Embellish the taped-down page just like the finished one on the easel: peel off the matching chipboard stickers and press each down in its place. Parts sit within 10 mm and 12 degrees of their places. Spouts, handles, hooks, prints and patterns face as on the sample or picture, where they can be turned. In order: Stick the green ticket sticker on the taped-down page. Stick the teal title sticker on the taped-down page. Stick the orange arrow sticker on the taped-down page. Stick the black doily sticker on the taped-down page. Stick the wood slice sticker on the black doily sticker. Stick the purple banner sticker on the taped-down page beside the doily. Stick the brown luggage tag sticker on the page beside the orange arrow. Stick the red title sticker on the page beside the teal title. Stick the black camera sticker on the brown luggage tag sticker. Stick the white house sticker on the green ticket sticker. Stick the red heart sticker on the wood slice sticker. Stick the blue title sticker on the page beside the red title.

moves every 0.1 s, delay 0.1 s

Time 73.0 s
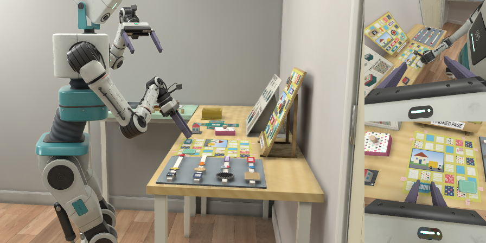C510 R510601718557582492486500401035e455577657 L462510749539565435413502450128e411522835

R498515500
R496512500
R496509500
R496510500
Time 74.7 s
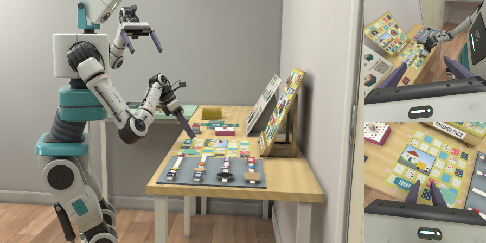C510 R512596697553585507518497402035e457576630 L462510749539565435413502450128e411522835

R503497461498483503500
R503497461498483503500
R503498461497483503500
R503499461497482503500
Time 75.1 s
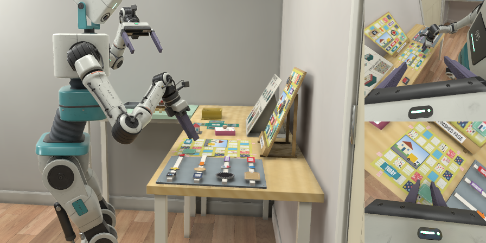C510 R514595680546587517543495410035e454570608 L462510749539565435413502450128e411522835

R503500461498482504500
R503500461498483504500
R503500461497483503500
R502500461497483503500
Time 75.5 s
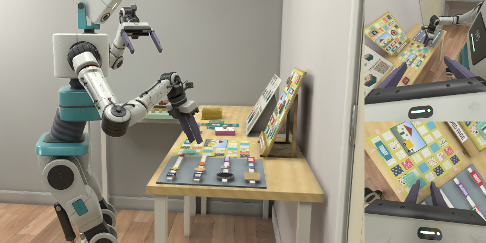C510 R515594662536590525566494425035e448559590 L462510749539565435413502450128e411522835

R502501461498483503500
R502501460498482503500
R502501460497482503500
R502502461497482503500
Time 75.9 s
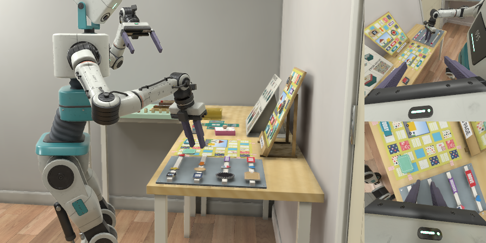C510 R516595645525592530583495445035e442548579 L462510749539565435413502450128e411522835

R502504461498483503500
R502505462498483502500
R502505464497484502500
R502505470498487502500
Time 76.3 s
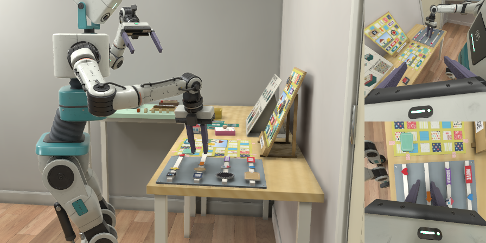C510 R517596628512594532595498469035e441541575 L462510749539565435413502450128e411522835

R501506477498490502500
R500507485498493501500
R501506492
R500504497499499500500
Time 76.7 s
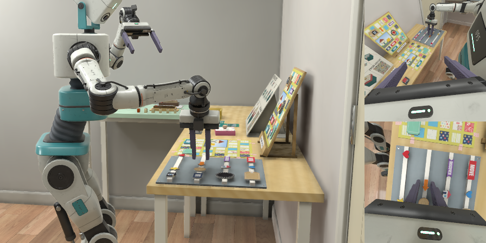C510 R517598617505595531599500485035e442541576 L462510749539565435413502450128e411522835

hold
hold
R501504500
R501508500
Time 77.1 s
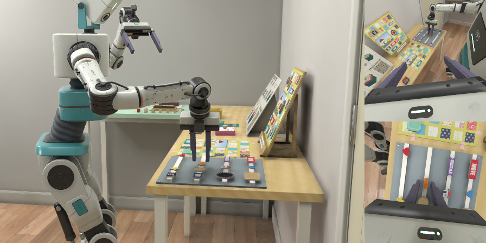C510 R517599617505595530599500486035e442541576 L462510749539565435413502450128e411522835

R500508500
R500506500
hold
hold
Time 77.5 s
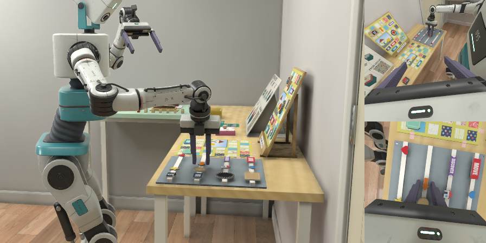C510 R517602617505595530599500485035e442542576 L462510749539565435413502450128e411522835

R500500499500500500475
hold
hold
hold
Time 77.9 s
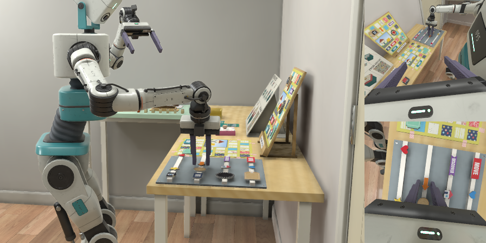C510 R517603617505595530599500485035e442542576 L462510749539565435413502450128e411522835

hold
hold
hold
hold
R501497501
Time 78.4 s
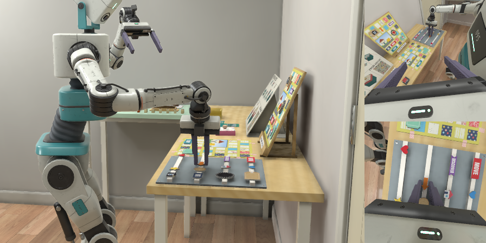C510 R517603617505595530599500485024e442542576 L462510749539565435413502450128e411522835

R502494504500502500500
R505491510500505500500
R508490515500508500500
R510490522500511500500
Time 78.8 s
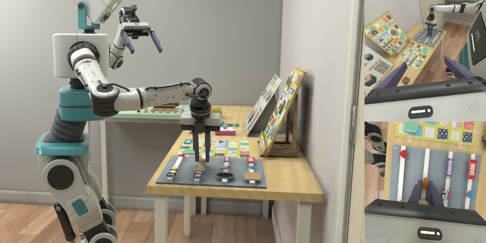C510 R519600619506595530598500480024e443542577 L462510749539566435413502450128e411522835

R513491528500515500500
R516492532500517500500
R517494534501518500500
R517496535501518500500
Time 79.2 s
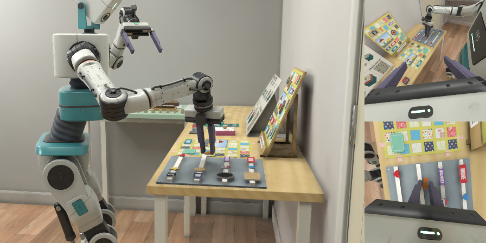C510 R525596632513595528591500459024e449546581 L462510749539566435413502450128e411522835

R516497534500519500500
R516497534500519499500
R517498534500519499500
R517499534500519500500
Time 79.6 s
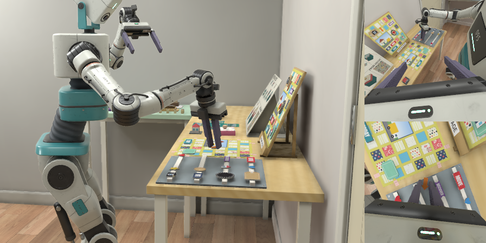C510 R532595647520595523576500435024e457551591 L462510749539566435413502450128e411522835

R516499534500518500500
R516500534500518500500
R516501533500519500500
R516501534500519500500
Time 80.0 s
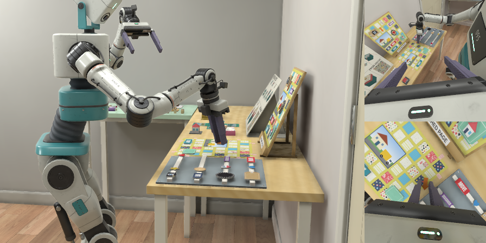C510 R540594662525595516554500416024e466555604 L462510749539566435413502450128e411522835

R516502534500519499500
R516502534500519499500
R516503533501518499500
R515504533501518500500
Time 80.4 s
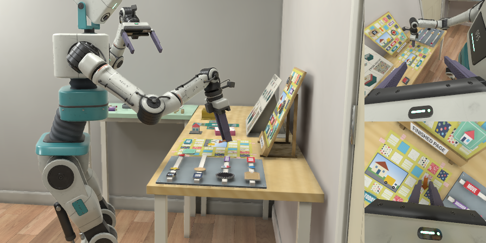C510 R547595677529595508528500404024e474556621 L462510749539566435413502450128e411522835

R515506533500519500500
R515507532500518499500
R514508530500516499500
R511510526500514499500
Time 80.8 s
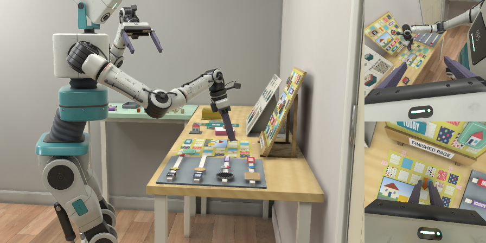C510 R553598691530595500501500400024e479554640 L462510749539566435413502450128e411522835

R508512520500511499500
R506511512500507499500
R503509506
R501505502501501500500
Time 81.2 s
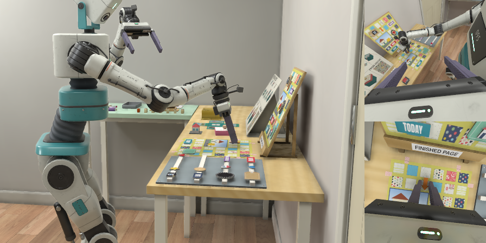C510 R557603698531595495486499401024e480550652 L462510749539566435413502450128e411522835

hold
hold
R500503500
R500506500
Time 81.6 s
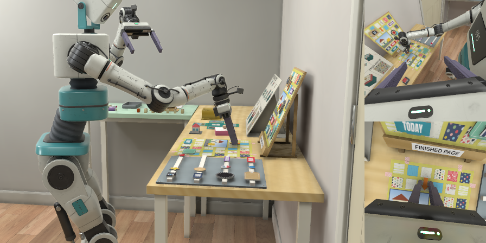C510 R557604699531595496486500401024e480551653 L462510749539565435413502450128e411522835

R500507500
R500505500500500500510
R500503500500500500507
hold
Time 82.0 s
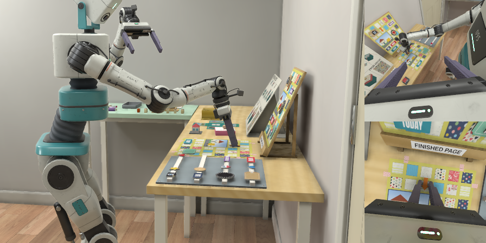C510 R557606699531595496486500401025e479551653 L462510749539565435413502450128e411522835

hold
R500501500
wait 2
R500491500
R500483500500500500481
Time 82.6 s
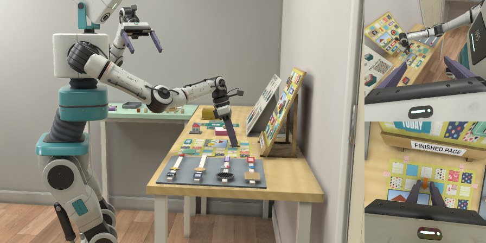C510 R557606699531595496486500401031e479551653 L462510749539565435413502450128e411522835

R500486500
hold
hold
hold
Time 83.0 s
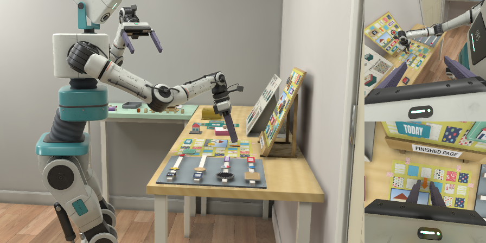C510 R557601699531595496486500401021e480550653 L462510749539565435413502450128e411522835

hold
R501501500
R504506500
R506512499
R503515499
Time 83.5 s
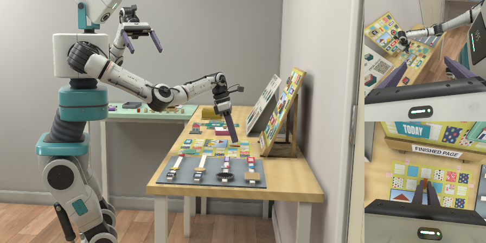C510 R558603699531595496486500401012e480550653 L462510749539565435413502450128e411522835

R499513500
R498510500
hold
hold
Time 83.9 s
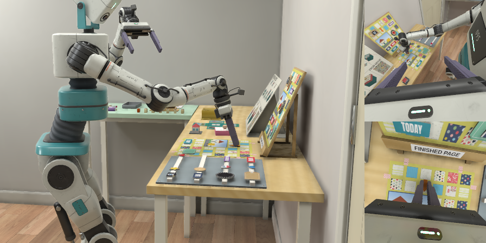C510 R558605698532595496486500401012e480550654 L461510749539565435413503450128e411522835

R499504500
R500497499
R500491494500499500500
R499486487500499499540
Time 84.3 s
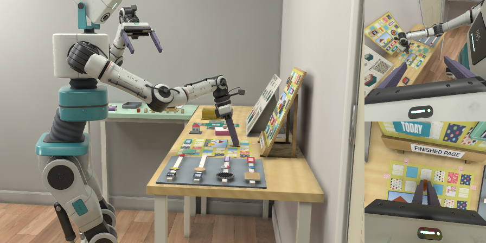C510 R558605698531595495486500401012e480550654 L462510749539566435413502450128e411522835

R496487477500499498540
R494489468500499496540
R492491459500499496540
R491492453499499495540e489512452
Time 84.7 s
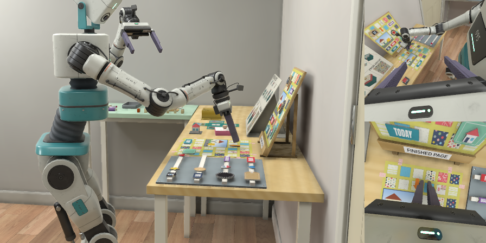C510 R557599689535594496488500401013e479554643 L462510749539565435413502450128e411522835

R491493450499499495534
R491495450500498495500
R491495450500498495500
R491496450499499495500
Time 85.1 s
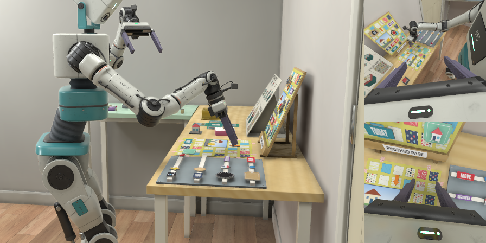C510 R553596668542591497490501401069e472559622 L462510749539565435413502450128e411522835

R491497450499499495500
R491498450499499495500
R491498450500498495500
R491498450500498495500
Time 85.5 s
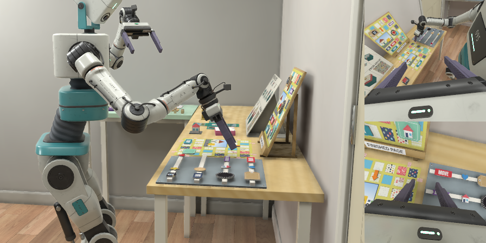C510 R549595646550587497492501400069e460560602 L462510749539565435413502450128e411522835

R491499450499499494500e465484458
R491500450499499494500
R490501449500499495500
R490501449500499495500
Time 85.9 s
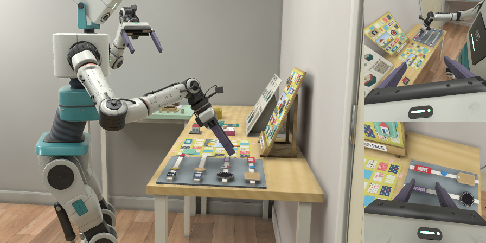C510 R545594624557582498495501400069e445553584 L462510749539565435413502450128e410522835

R491501450499499494500
R491502451499499495500e471452472
R492503458499498496500e477455479
R494503466499498496500e478482490
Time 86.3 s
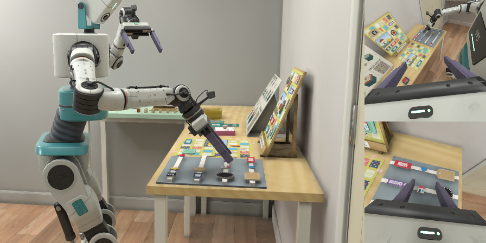C510 R540595601564577498497501400069e430537570 L462510749539565435413502450128e410522835

R494506469500499497500e476508498
R493507470500500497500
R494507475499500497500
R496507484
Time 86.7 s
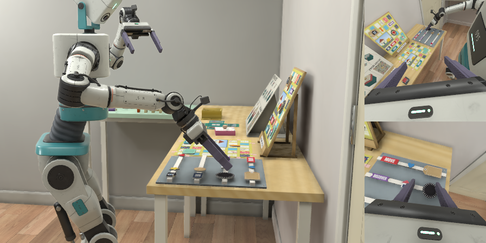C510 R538596588568573500499501400069e420535568 L462510749539565435413502450128e411522835

R499505492
R500503497
hold
hold
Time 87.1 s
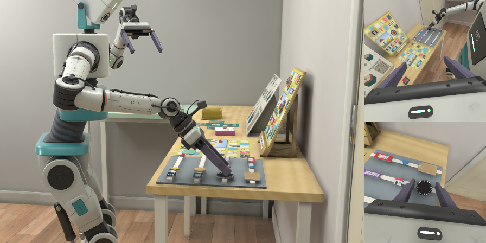C510 R537598583569572499499500400069e418536568 L462510749539565435413502450128e411522835

R499504501
R499507501
R500507500
R500506500
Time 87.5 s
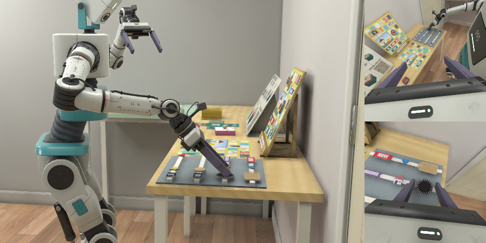C510 R537600583569572499499500400069e418537568 L462510749539565435413502450128e411522835

R500504500
hold
hold
R500501500500500500474
hold
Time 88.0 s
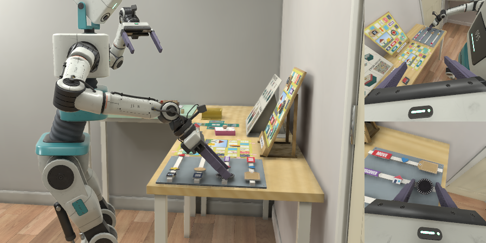C510 R537601583569572499499500400069e418537568 L462510749539565435413502450128e411522835

hold
hold
hold
hold
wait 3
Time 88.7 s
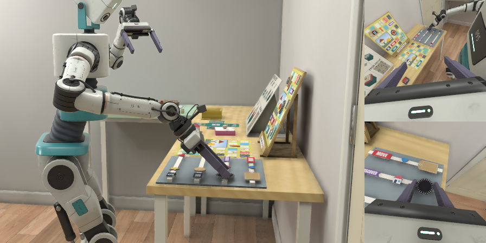C510 R536601583569572499499500400058e418538568 L462510749539565435413502450128e411522835

hold
R500498501
R500494504
R500490511
R500488519
R500489530
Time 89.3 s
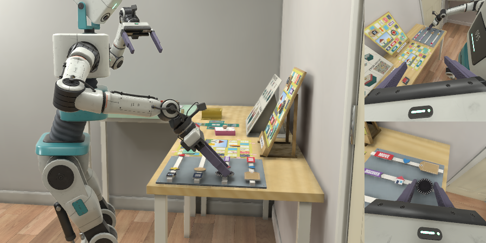C510 R536599585569572499499500400058e418537568 L462510749539566435413502450128e411522835

R500490539
R500492546
R500494551
R499495553
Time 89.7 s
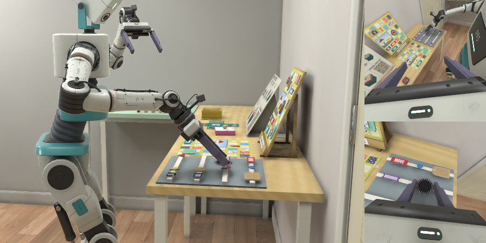C510 R536595602569572499499499400058e422540570 L462510749539566435413502450128e411522835

R499496552
R500498552
R500499553
R500500553
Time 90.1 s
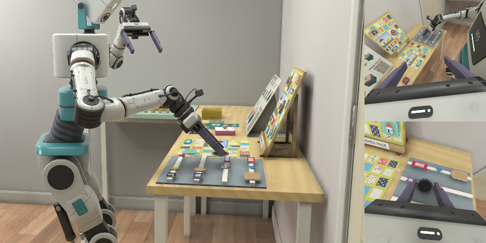C510 R536593624569572499499500400058e432553578 L462510749539566435413502450128e411522835

R500500553
R499502553
R499503553
R500505552
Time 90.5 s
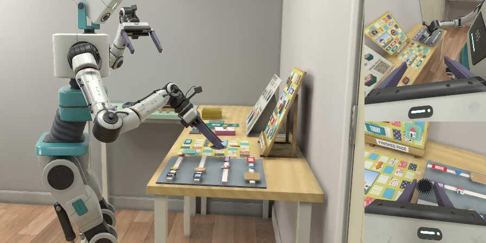C510 R536593648569572499499500400058e443566594 L462510749539566435413502450128e411522835

R500506552
R499508549
R499510545e512509535
R499512537
